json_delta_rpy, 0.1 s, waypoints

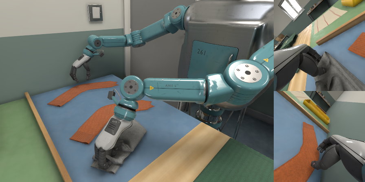R 552 -504 855, 0 0 -100, 100 -6 0, 44, tips 15 17 124, 21 76 125, 4 76 125. L 656 42 818, 1 -4 -100, -91 -41 1, 19, tips 15 -26 125, 21 -62 125, 4 -59 125. Base. Camera 775 344 1216, -52 -71 -47, -81 58 2

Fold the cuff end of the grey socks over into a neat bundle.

{"right": {"position": {"x": 0.4, "y": 0.4, "z": -0.1}, "rotation": {"roll": 0.0, "pitch": -0.2, "yaw": 0.0}, "grip": 0.47, "thumb": {"thumb_x": -0.3, "thumb_y": -0.5, "thumb_z": 0.1}, "index": {"index_x": 0.0, "index_y": 0.1, "index_z": 0.0}, "middle": {"middle_x": 0.0, "middle_y": 0.1, "middle_z": 0.0}}, "left": {"position": {"x": 1.1, "y": 1.7, "z": -4.1}, "rotation": {"roll": 0.6, "pitch": -0.1, "yaw": 0.6}, "grip": 0.08, "thumb": {"thumb_x": 0.6, "thumb_y": -5.4, "thumb_z": -0.3}, "index": {"index_x": 0.0, "index_y": 6.2, "index_z": 0.0}, "middle": {"middle_x": 0.0, "middle_y": 6.6, "middle_z": 0.0}}, "base": {"forward": -0.2, "left": 0.0, "turn_left": 0.0}}
